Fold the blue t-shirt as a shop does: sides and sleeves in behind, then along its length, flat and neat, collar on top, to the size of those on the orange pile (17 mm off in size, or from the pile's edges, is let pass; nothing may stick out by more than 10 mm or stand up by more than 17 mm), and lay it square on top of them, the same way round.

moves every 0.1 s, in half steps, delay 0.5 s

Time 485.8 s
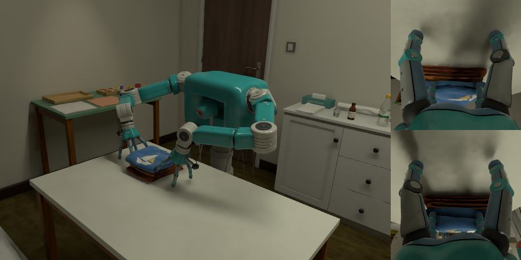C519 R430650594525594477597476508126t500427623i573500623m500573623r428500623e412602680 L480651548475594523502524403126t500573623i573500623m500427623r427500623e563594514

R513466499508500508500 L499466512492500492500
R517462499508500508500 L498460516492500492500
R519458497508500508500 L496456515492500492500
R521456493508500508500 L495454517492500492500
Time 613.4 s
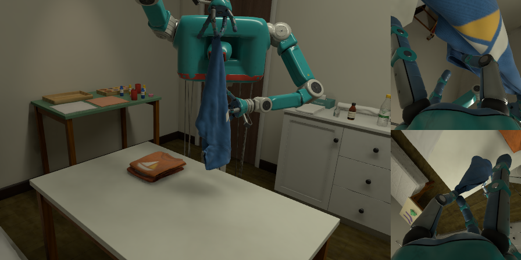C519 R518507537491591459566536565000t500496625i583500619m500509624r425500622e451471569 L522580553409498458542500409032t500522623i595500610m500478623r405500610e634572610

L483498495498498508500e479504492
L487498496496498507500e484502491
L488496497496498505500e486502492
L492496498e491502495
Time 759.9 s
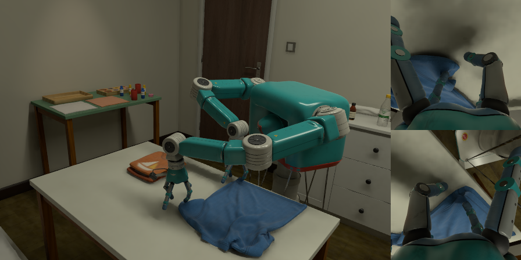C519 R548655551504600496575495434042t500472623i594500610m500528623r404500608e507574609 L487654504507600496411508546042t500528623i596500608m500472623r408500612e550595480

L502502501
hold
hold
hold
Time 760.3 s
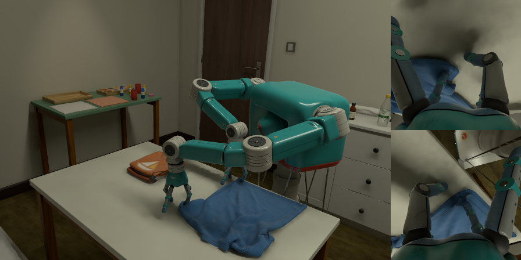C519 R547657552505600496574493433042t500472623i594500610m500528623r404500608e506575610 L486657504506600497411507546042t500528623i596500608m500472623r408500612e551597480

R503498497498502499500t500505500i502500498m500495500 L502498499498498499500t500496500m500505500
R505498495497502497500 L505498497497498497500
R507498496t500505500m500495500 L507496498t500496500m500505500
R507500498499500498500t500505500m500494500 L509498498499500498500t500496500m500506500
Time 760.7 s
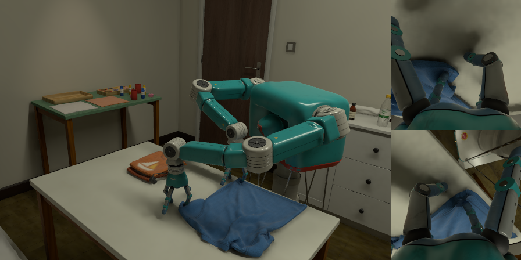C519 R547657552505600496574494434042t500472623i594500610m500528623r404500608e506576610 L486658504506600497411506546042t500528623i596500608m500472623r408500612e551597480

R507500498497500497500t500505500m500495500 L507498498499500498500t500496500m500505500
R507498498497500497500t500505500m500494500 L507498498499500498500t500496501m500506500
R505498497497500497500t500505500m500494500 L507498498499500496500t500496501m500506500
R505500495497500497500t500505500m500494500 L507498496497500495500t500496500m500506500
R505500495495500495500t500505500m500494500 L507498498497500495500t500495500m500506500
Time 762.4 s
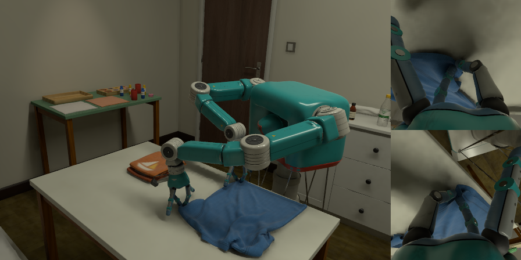C519 R551658549514598487573481434002t500492623i594500611m500508624r404500608e505579613 L490658502517598491412519544001t500508623i596500608m500494624r408500612e549596483

Ri494500504m500462473r505500504 Lt500479485i495500504m500535476r501500501
Ri494500504r505500504 Lt500478484i495500504m500537473r504500503
Ri494500504r505500504 Li495500504r506500504
Ri494500504m500463473r506500504 Li495500504m500536473r506500504
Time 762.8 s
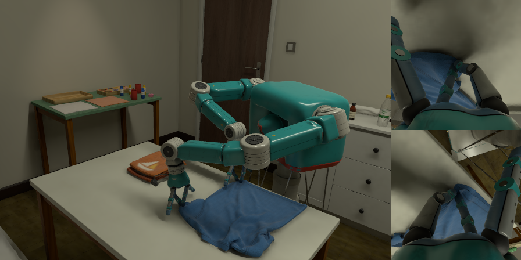C519 R551657549514598487573481434000t500492626i594500610m500505627r404500608e505579613 L490658502517598491412519544000t500505625i596500608m500497627r408500612e549596483

Ri494500503r506500504 Li495500504r506500504
Ri494500503r506500504 Li494500504r506500504
Ri494500503r506500503 Li494500504r506500503
Ri495500503r505500503 Li494500504r505500503
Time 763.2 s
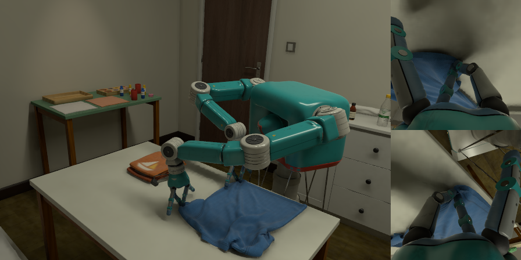C519 R551657549514598487573481434000t500492625i589500614m500503627r409500613e505579613 L490658502517598491412519544000t500504624i593500611m500497626r408500612e549596483

Ri495500502 Li494500503r504500502
R500500500502500501500r504500502 L500498500i494500503r504500502
Rr502500501 L500496500501502502500r503500501
R499496502503500503500 L500492500503502505500i496500502
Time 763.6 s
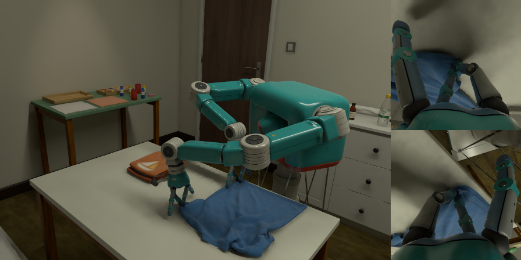C519 R551657549514598487573481434000t500492625i581500619m500504627r416500618e505579613 L490658502517598491412519544000t500504624i587500616m500497626r416500618e549596483

R499492502505500505500r501500500 L500488500502502507500r502500501
R498490501505500505500t500524483 L498486501504504507500i497500501
R495488503507500506500r502500500 L495484503504504507500
R495488505507498506500r502500501 L493484504504504507500
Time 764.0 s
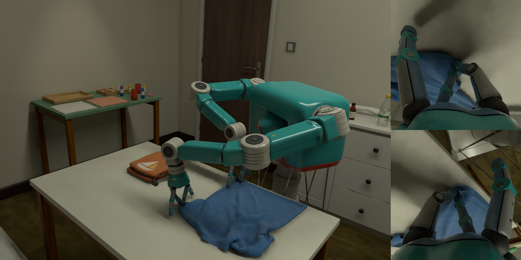C519 R551657549514598487573481434000t500492625i576500621m500504627r420500620e505579613 L490658502517598491412519544000t500504624i581500619m500497626r421500620e549596483

R495488505507498506500 L490484506506504510500
R492490506506500508500 L488484507504504507500
R488490507504500507500 L485486508504504507500t500496498i501500500m500509496r499500500
R487492509505500505500 L482488512504504507500i509500496m500505494r492500496
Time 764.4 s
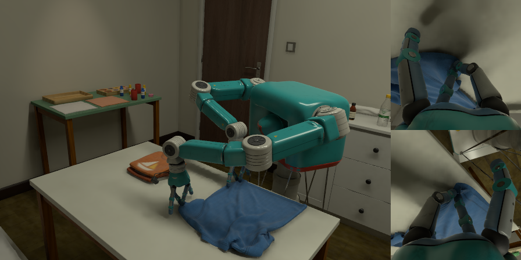C519 R550656549511599490573485434000t500493625i575500622m500504627r423500621e506577611 L489656502512599493413514547000t500504624i576500622m500497626r424500622e550596480

R485492510505500505500 L480488511503504505500i513500493r488500493
R487494509505500505500 L480490511503504505500t500494497i513500492m500509492r488500492
R489494509505500504500 L485492510t500492495i501500499m500513490r499500499
R490496506503500503500 L488492507501502502500t500496497i494500503m500510493r506500503
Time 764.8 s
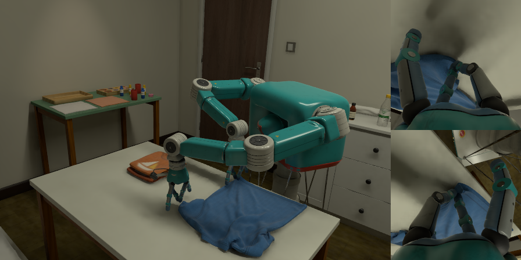C519 R548654550506600495574492433000t500493625i575500622m500504627r425500622e507574609 L487653503506600496413507550000t500504624i575500622m500497626r424500622e551595478

R493496504501500502500 L490494507501502502500t500500499i495500503m500506496r504500503
R497498503 Lt500500499i502500499r498500499
Lt500499499i505500497m500508496r495500497
L502496501i504500498
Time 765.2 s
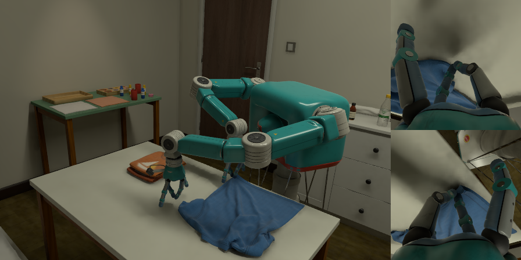C519 R545653552502600498575497433000t500493625i575500622m500504627r425500622e507572610 L482651506502600499415502552000t500503623i586500616m500494626r415500617e550593481

Lr498500499
Lm500507496
hold
hold
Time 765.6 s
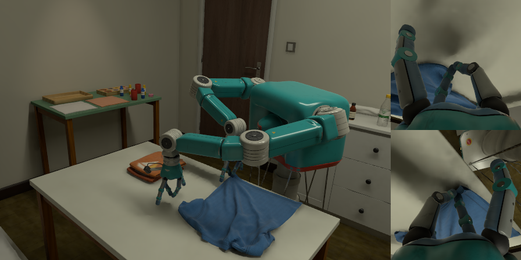C519 R543653553501600500575500433000t500493625i575500622m500504627r425500622e506571610 L480651507501600500415500553000t500503622i583500618m500493625r417500618e548593483

Lt500499499
hold
Lr500500499
Lm500506496
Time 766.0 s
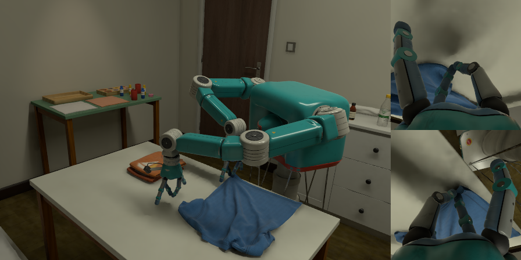C519 R543653553501600500575500433000t500493625i575500622m500504627r425500622e506572610 L480651507500600500415500553000t500503622i587500616m500494625r413500616e548593483

Lt500499499r501500500
Lr499500500
Lr500500501
hold
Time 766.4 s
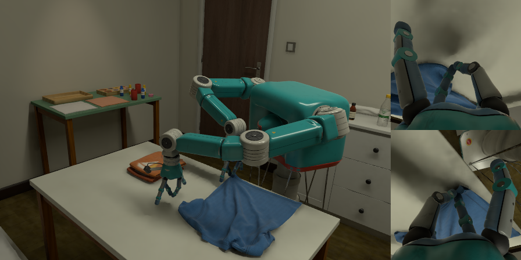C519 R543653553501600500575500433000t500493625i575500622m500504627r425500622e506572610 L480651507500600500415500553000t500503622i587500616m500494625r413500616e548593483

Lr501500500
Lr498500499
Lm500505497r498500499
Lr500500499
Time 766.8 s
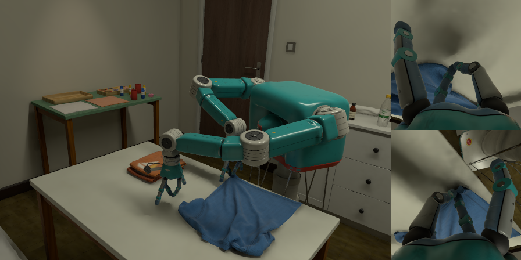C519 R543653553501600500575500433000t500493625i575500622m500504627r425500622e506572610 L480651507500600500415500553000t500503621i587500616m500494624r414500616e548593483

Lt500500499r499500499
Lr498500498
Lr496500497
hold
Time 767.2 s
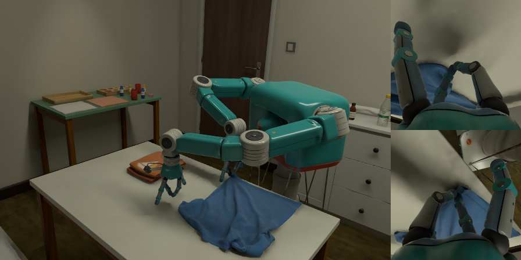C519 R543653553501600500575500433000t500493625i575500622m500504627r425500622e506572610 L480651507500600500415500553000t500503621i587500616m500494624r414500616e548593483

hold
hold
hold
hold
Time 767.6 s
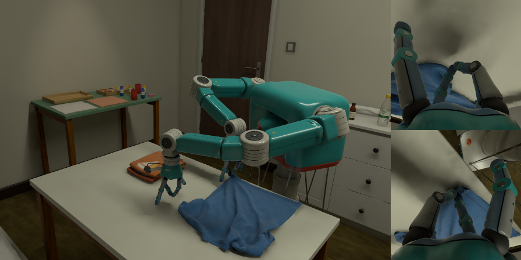C519 R543653553501600500575500433000t500493625i575500622m500504627r425500622e506572610 L480651507500600500415500553000t500504621i587500616m500494624r414500617e548593483

Rm500462472
hold
hold
hold
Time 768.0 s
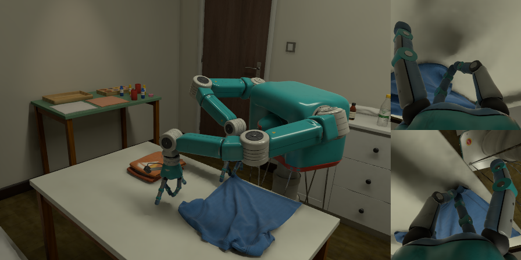C519 R543653553501600500575500433000t500493624i575500622m500505627r425500622e506572610 L480651507500600500415500553000t500504621i587500616m500494623r412500615e548593483

L511496497500498500500r497500498
L521494493500496500500t500505501i502500499m500499499r497500497
L525492490499496502500t500517503i506500495m500486501r497500497
L525494490499496502500t500523502i508500493m500477501r495500496
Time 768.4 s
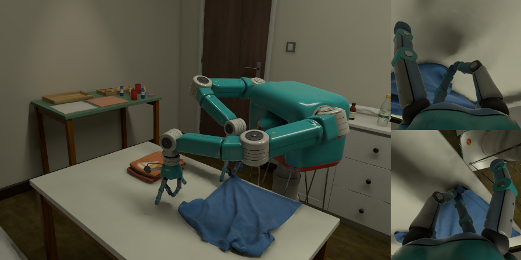C519 R543653553501600500575500433000t500493624i575500622m500505627r425500622e506572610 L480651507500600500415500553000t500504621i587500616m500494623r412500615e548593483

L523494492t500520501i504500496m500478501r494500495
L522496494500496500500m500486500
L521496493t500504500
L521496493500496500500m500498499r498500498
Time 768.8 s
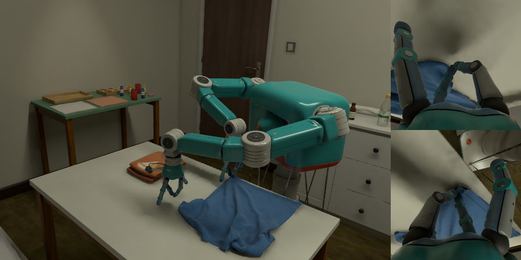C519 R543653553501600500575500433000t500493624i575500622m500505627r425500622e506572610 L482650506500600500415501552000t500505621i587500616m500494623r410500614e550593480

L521498491t500499500m500500499
L521500491501498498500e513512483
L521500491501498498500m500501500
L521500493500498500500t500499500
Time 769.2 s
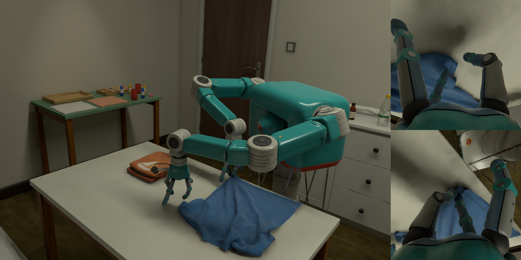C519 R543653553501600500575500433000t500493624i575500622m500505627r425500622e506572610 L487650504499600499413500549041t500528623i590500613m500473624r405500610e553594474

L518502495
L514504496500498500500t500499500m500501500
L509504496500496500500
L505504497
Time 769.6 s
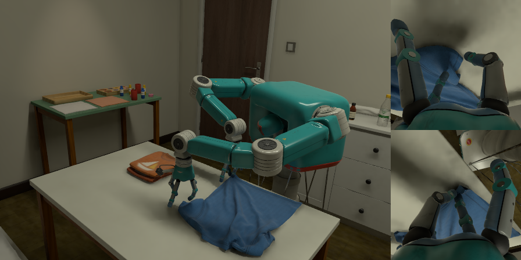C519 R543653553501600500575500433000t500493624i575500622m500505627r425500622e506572610 L491650502500600500412500548043t500528623i590500614m500472623r406500610e556595469

L504506499
L504510501
L502512501
L502512501
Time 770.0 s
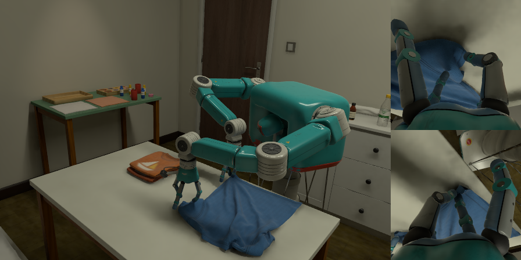C519 R543653553501600500575500433000t500493624i575500622m500505627r425500622e506572610 L495651501500600500411500546041t500527623i590500614m500473623r405500610e559596466

L502512501
L502512501
L500506500
L500500500
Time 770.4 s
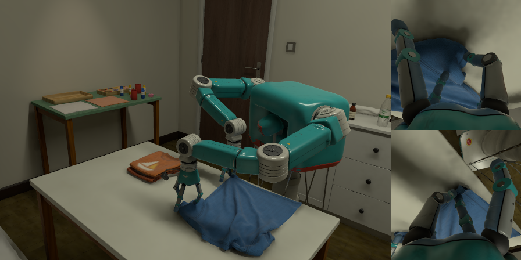C519 R543653553501600500575500433000t500493624i575500622m500505627r425500622e506572610 L496653501500600500411500545040t500527623i590500614m500473623r405500610e559597465

hold
hold
L502498501
L502502501
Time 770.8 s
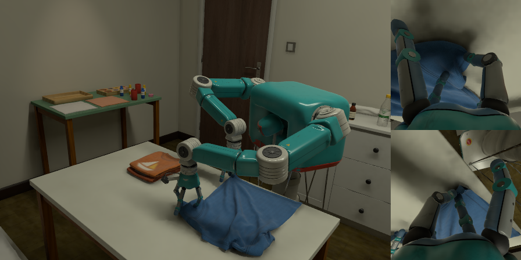C519 R543653553501600500575500433000t500493624i575500622m500505627r425500622e506572610 L496657501500600500411500545040t500527623i590500614m500473623r405500610e559599466

L502504501
L502504501
L502504501
L502504501
L502506501
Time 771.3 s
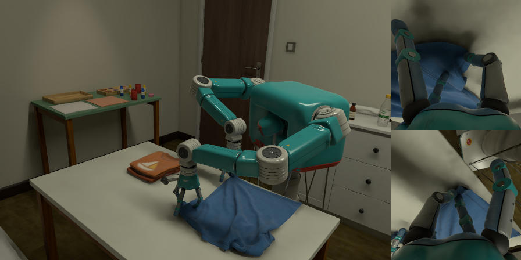C519 R543653553501600500575500433000t500493624i575500622m500505627r425500622e506572610 L495657500500600500411500545040t500527623i590500614m500473623r405500610e559599466

hold
Lt500500501
Li506500495r498500499
Lt500496499i505500496m500506499r499500499
Lt500493497i502500498m500511496r503500502
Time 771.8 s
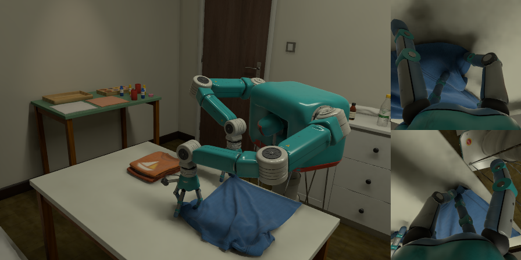C519 R543653553501600500575500433000t500493624i575500622m500505627r425500622e506572610 L495658500500600500411500545040t500527623i590500614m500473623r405500610e559600466

Lt500494498i497500503m500509497r505500504
Lt500498500i495500504m500504500r505500504
Lt500501501i495500504m500499501r505500504
Li497500502m500497502r505500504
Lt500502501i501500499r503500502
Lt500498500m500503499r501500500
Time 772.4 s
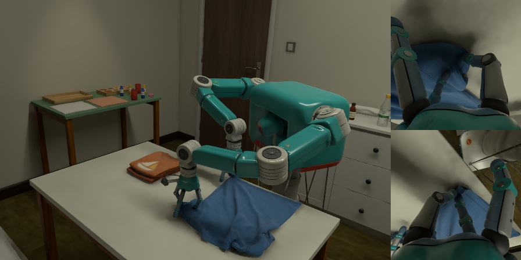C519 R543653553501600500575500433000t500493624i575500622m500505627r425500622e506572610 L495658501500600500411500545032t500523622i594500611m500477622r405500610e559600466

Lt500492497i499500500m500512495r501500500
Lt500486494i496500503m500520490r504500502
L502502501t500487494i494500504r505500503
L502500501t500491496i494500504m500512494r505500503
